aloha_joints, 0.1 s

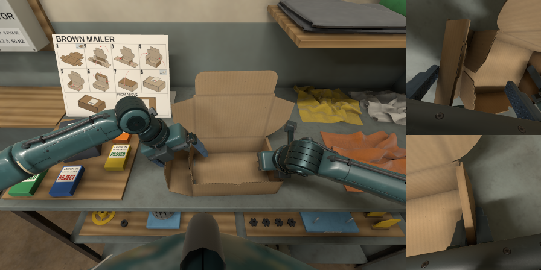R joints 45 52 -70 119 28 -72 65, 469 -200 25, 56 2 -83, 5 -100 1, 9. L joints 56 37 -67 109 69 -72 68, 442 50 75, 13 -44 -89, 5 -89 45, 110. Torso joints 404. Base. Head 0 46. Camera 108 1 514, 70 0 -72, 0 -100 0
[0.973, 0.647, -1.166, 1.894, 1.209, -1.251, 1.189, 1.00, 0.780, 0.909, -1.216, 2.072, 0.491, -1.257, 1.135, 0.09, 0.404, 0.000, 0.000, 0.000, 0.000, 0.799]

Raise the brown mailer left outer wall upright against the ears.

[0.941, 0.668, -1.099, 1.911, 1.282, -1.163, 1.153, 0.99, 0.761, 0.902, -1.227, 2.061, 0.452, -1.230, 1.149, 0.07, 0.404, 0.000, 0.000, 0.000, 0.002, 0.798]
